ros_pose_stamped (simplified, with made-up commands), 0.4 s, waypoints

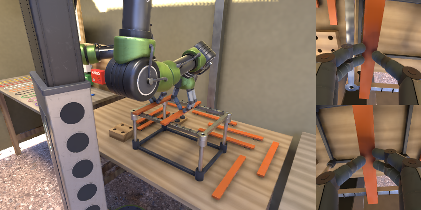R 318 -83 214, 1 0 -100, 27 -96 0, 10, tips 0 -13 143, 12 14 145, -12 14 145. L 279 59 214, 1 0 -100, 27 -96 0, 10, tips 0 14 144, 12 -13 145, -12 -13 145. Base. Camera -231 -671 557, 54 75 -38, 81 -59 -1
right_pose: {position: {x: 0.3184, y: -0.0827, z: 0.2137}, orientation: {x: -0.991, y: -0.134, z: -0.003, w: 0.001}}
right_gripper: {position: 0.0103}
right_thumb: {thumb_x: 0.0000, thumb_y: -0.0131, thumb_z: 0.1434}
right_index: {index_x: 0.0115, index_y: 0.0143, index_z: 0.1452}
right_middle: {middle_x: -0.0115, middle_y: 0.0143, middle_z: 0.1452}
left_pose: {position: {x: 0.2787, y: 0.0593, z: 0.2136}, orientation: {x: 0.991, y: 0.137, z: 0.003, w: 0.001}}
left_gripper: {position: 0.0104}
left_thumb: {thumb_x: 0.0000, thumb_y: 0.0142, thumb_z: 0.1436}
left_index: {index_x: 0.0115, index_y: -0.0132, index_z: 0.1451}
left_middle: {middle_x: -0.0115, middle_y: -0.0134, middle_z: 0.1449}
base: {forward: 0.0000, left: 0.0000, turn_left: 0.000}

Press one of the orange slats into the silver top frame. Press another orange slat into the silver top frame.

right_pose: {position: {x: 0.3275, y: -0.1137, z: 0.2410}, orientation: {x: -0.994, y: -0.110, z: -0.001, w: 0.000}}
right_gripper: {position: 0.0074}
right_thumb: {thumb_x: 0.0000, thumb_y: -0.0127, thumb_z: 0.1439}
right_index: {index_x: 0.0115, index_y: 0.0133, index_z: 0.1453}
right_middle: {middle_x: -0.0115, middle_y: 0.0127, middle_z: 0.1454}
left_pose: {position: {x: 0.2918, y: 0.0858, z: 0.2362}, orientation: {x: 0.991, y: 0.132, z: -0.002, w: 0.000}}
left_gripper: {position: 0.0192}
left_thumb: {thumb_x: 0.0000, thumb_y: 0.0187, thumb_z: 0.1456}
left_index: {index_x: 0.0115, index_y: -0.0174, index_z: 0.1470}
left_middle: {middle_x: -0.0115, middle_y: -0.0174, middle_z: 0.1470}
base: {forward: 0.0001, left: -0.0001, turn_left: 0.000}
